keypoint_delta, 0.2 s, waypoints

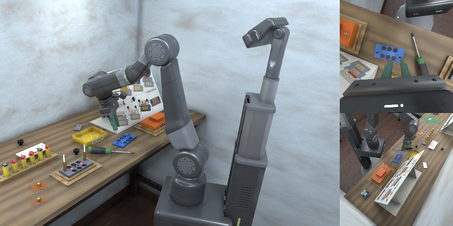R -189 672 1290, 32 95 3, -15 8 -99, 21. Base. Camera 1587, 3 41 91, 100 -8 0

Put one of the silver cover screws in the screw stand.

R547496544485506498475507500 B500500500
